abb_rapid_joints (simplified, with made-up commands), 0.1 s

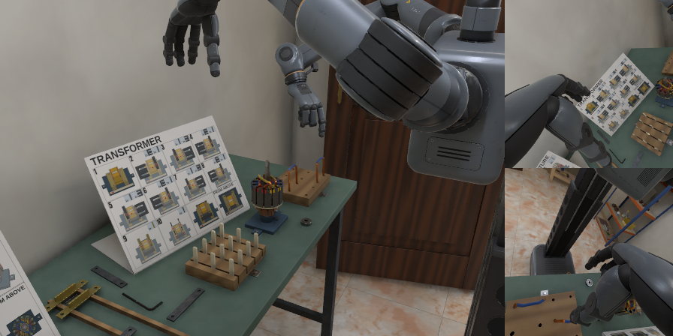R joints 97 72 -120 89 -36 80 52, 459 -229 227, -2 -4 -100, -78 63 -1, 50, tips 17 1 124, 28 91 126, 6 44 75, -13 40 67. L joints 74 107 -42 119 116 -71 9, 499 288 516, 0 0 -100, -87 50 0, 96, tips 17 13 122, 29 -106 123, 6 -107 125, -18 -107 121. Torso joints 727. Base. Camera 16 1016 704, 41 -81 -42, -89 -46 0
T_ROB_R: MoveAbsJ [97.4,71.6,-120.3,88.9,-36.0,79.7,51.9], v10, fine, tool0;
T_ROB_R: g_MoveTo 50.0;
T_ROB_R: Set_thumb [16.7,1.1,123.8];
T_ROB_R: Set_index [27.6,91.5,125.5];
T_ROB_R: Set_middle [5.6,43.7,74.6];
T_ROB_R: Set_ring [-13.1,40.1,66.7];
T_ROB_L: MoveAbsJ [74.5,106.9,-42.1,119.0,115.9,-71.2,9.4], v10, fine, tool0;
T_ROB_L: g_MoveTo 96.0;
T_ROB_L: Set_thumb [16.9,12.7,122.0];
T_ROB_L: Set_index [29.1,-106.0,123.5];
T_ROB_L: Set_middle [5.6,-106.9,124.6];
T_ROB_L: Set_ring [-18.0,-107.0,121.0];
Set_torso [727.5];
Set_base [0.0,0.0,0.0];

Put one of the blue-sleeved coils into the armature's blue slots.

T_ROB_R: MoveAbsJ [96.7,80.1,-123.0,93.1,-31.9,70.8,62.7], v400, fine, tool0;
T_ROB_R: g_MoveTo 50.3;
T_ROB_R: Set_thumb [16.8,1.5,123.8];
T_ROB_R: Set_index [27.4,91.7,125.5];
T_ROB_R: Set_middle [5.6,43.8,74.4];
T_ROB_R: Set_ring [-13.2,40.0,66.6];
T_ROB_L: MoveAbsJ [74.3,107.1,-42.2,119.3,115.9,-70.9,9.3], v20, fine, tool0;
Set_torso [729.0];
